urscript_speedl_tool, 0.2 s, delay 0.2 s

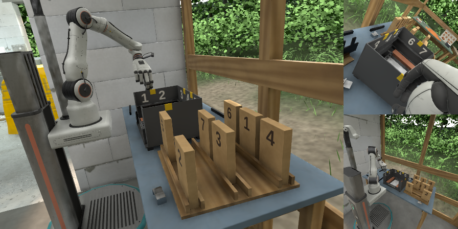R -187 265 1358, -2 100 -3, 36 -1 -93, 13, tips 22 51 174, 33 86 177, 9 86 176, -14 57 92, -30 56 82. Base. Camera 475, -4 32 95, 99 11 0

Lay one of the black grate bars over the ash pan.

speedl(in_tool([0.011, -0.078, 0.266, 0.00, 0.00, 0.00]), a=5)
rq_move(207)
set_thumb([0.000, 0.000, 0.000])
set_index([0.000, 0.000, 0.000])
set_middle([0.000, 0.000, 0.000])
set_ring([0.000, 0.000, 0.000])
set_little([0.000, 0.000, 0.000])
set_base([0.000, 0.000, 0.00])
